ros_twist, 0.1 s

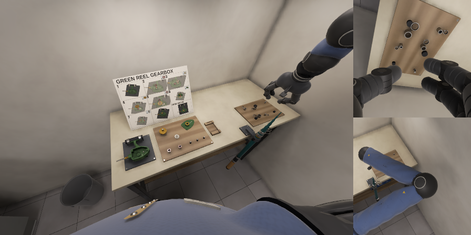R 599 -536 195, 37 -25 -89, 77 62 14, 30, tips 0 -27 177, 15 26 178, -15 25 178. Base. Camera 131 -9 592, 66 -1 -75, -2 -100 -1

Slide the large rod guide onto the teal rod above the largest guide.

twist: {linear: {x: 0.039, y: -0.018, z: -0.084}, angular: {x: 0.02, y: 0.06, z: -0.95}}
gripper: {position: 0.029}
thumb: {thumb_x: 0.000, thumb_y: 0.000, thumb_z: 0.000}
index: {index_x: 0.000, index_y: 0.000, index_z: 0.000}
middle: {middle_x: 0.000, middle_y: 0.000, middle_z: 0.000}
cmd_vel: {linear: {x: 0.000, y: 0.000}, angular: {z: 0.00}}
